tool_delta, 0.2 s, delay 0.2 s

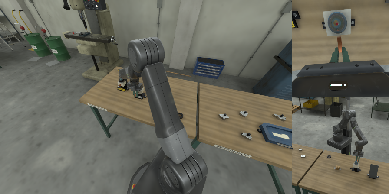R -82 601 634, 1 100 0, 94 -1 -34, 11. Base. Camera 1531, 0 70 71, 100 0 0

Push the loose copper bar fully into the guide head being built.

R502500505501500501489 B500500500
